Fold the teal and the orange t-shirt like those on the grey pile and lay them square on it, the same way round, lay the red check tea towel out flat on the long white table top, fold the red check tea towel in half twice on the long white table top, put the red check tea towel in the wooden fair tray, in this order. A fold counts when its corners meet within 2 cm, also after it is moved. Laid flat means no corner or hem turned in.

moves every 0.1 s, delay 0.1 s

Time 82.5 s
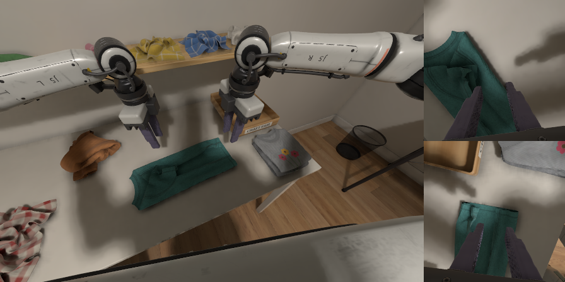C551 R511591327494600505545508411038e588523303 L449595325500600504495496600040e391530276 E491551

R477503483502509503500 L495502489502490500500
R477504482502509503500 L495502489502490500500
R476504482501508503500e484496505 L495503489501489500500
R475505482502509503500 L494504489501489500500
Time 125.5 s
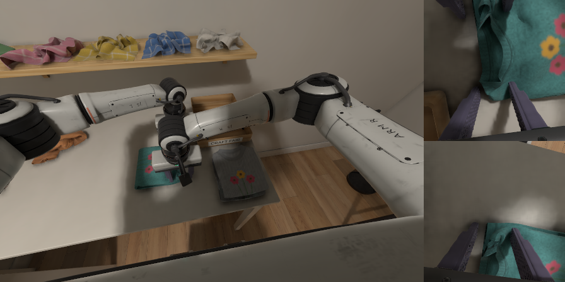C551 R468622304488599508403490476056e550542309 L461622337489599498403488477050e415542288 E491551

R499502500499500503500 L499502500499500505500
R498503500499500502490 L498503499499500503491
R497503499 L497503499499500502500
R496503499500500502485 L496503499499500502496
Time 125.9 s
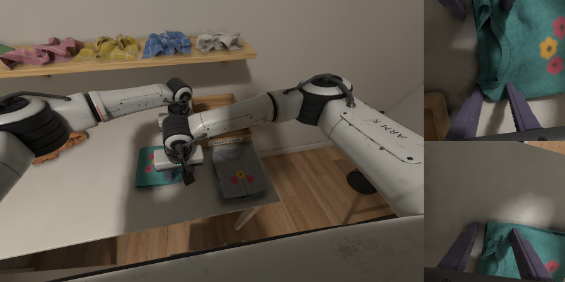C551 R468622304485599507404487476057e552543310 L461622337482598496404481477041e419542289 E491551

R496503499500500503500 L495503499499500503500
R496502500499499503492 L495503499499500503492
R495503499499499503500 L495503499499500503500
R495502500499500503495 L496503499499500503497
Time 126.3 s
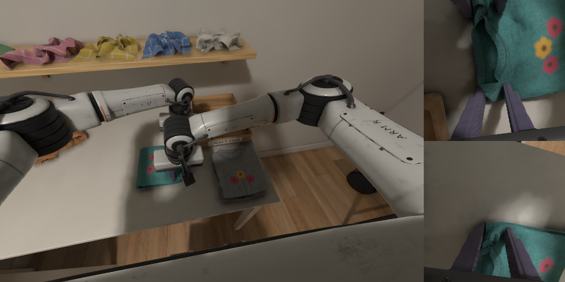C551 R467622303483598507404485475036e552543309 L460622336479598495405478477031e420542290 E491551

R495503499499500503500 L495503499499500504500
R496502500499500504494 L495503499499500504495
R495503499499499504500 L495503499499500503500
R496502500499499504495 L495503499499500502495
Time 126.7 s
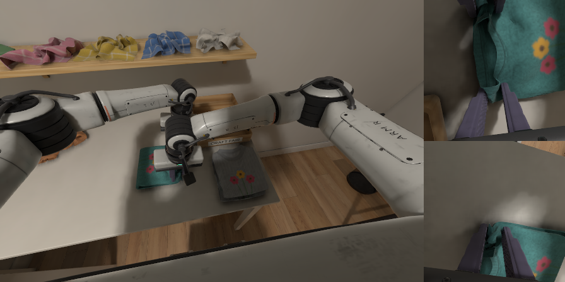C551 R466622303479598505405481475026e554544309 L460622336475597494406474478025e423541290 E491551

R495503499499500505500 L495504499
R496502500499500505495 L496504499500500501496
R495503499499499504500 L495504499
R496503500500500503493 L495504499500500500493
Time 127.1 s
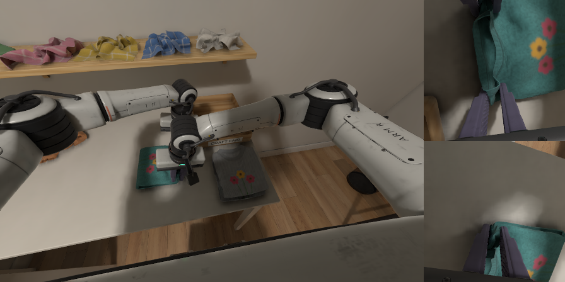C551 R465622303473596504406475475018e556546309 L459622336473596494406473478018e423541290 E491551

R495504500500500502500 L495504500
R496504500 L496505500499500500493
R496504500499500501493 L497505500499500500493
R497504500500500501493 L498505500500500500495
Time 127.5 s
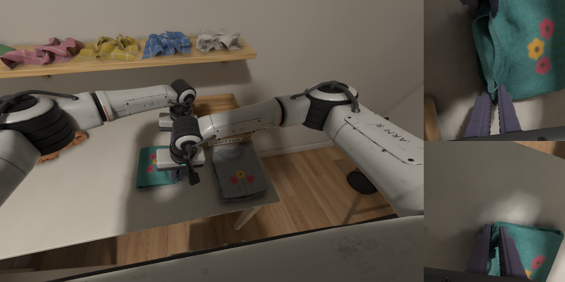C551 R464622303472596504407474475014e557546309 L458622336473596494406473478011e422541290 E491551

R500503500500500500495 L498505500500500500495
R500503500500500500495 L498505500500499500495
R499504500499500500495
hold
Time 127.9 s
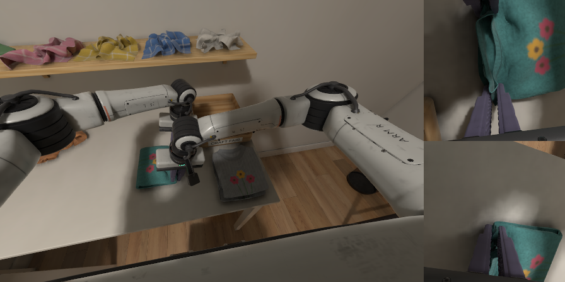C551 R463622303470595504407472475011e557547309 L458622336473596494407472478010e422541290 E491551

hold
L498506500
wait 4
R498501497500499498500 L495503498500500499500
R496498495 L492499495501499498500
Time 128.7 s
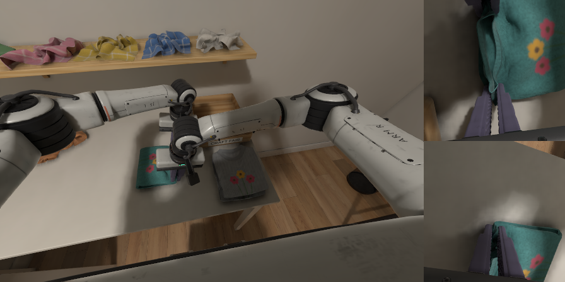C551 R463622303470595504407472475010e557547309 L458622336473596494407472477010e422541290 E491551

R494495493501498498500 L490497493501498498500
R494493492501498498500 L489495493501498498500
R494492492501498497500 L490493493501498498500
R493490492501498497500 L490490492501497498500
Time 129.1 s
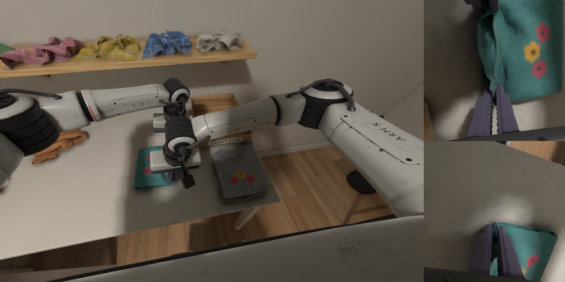C551 R461620300473596504407475473009e553545309 L455620333476597495406475476007e415540288 E491551

R493488492501498498500e487487500 L490489491501497498500
R494488492502498498500e488486500 L490488491501497497500
R495487492502497497500e487490499 L491487492501497497500
R495486492502497497500e488490499 L491486491501497497500
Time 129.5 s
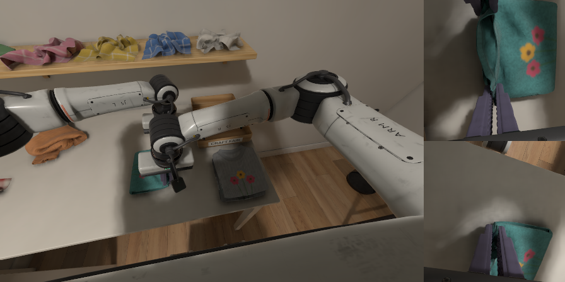C551 R458615296476597506407479470009e547540309 L450615329480598496406479471007e407537285 E491551

R496485493501497497500e490489499 L491484491502497497500
R498485493501497497500 L490484491502497497500
R499483495502497497500 L491483492502496497500
R500483496502495497500 L492483492501495497500
